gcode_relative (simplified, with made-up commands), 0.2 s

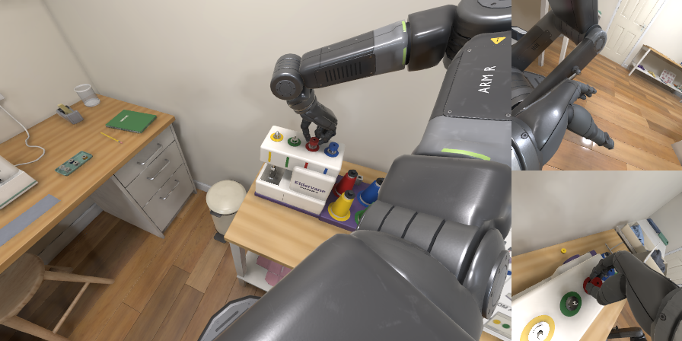R 320 -468 1022, 0 -1 -100, -54 -84 0, 12, tips 23 34 123, 24 59 125, 7 65 125, -10 43 56, -22 42 51. L -82 334 540, -77 44 -47, 51 86 -3, 96, tips 15 12 123, 21 -106 124, 4 -106 125, -13 -107 122, -28 -104 102. Base. Head -37 49. Camera 61 -51 1418, 51 -40 -76, -61 -80 1

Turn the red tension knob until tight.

T1 G91 G1 X0.0 Y-0.4 Z-0.2 A-0.4 B-0.2 C-7.7 S0.0
T1 M100 (thumb) -2.0 -2.3 1.1
T1 M100 (index) -0.7 1.9 0.9
T1 M100 (middle) 0.0 2.3 1.1
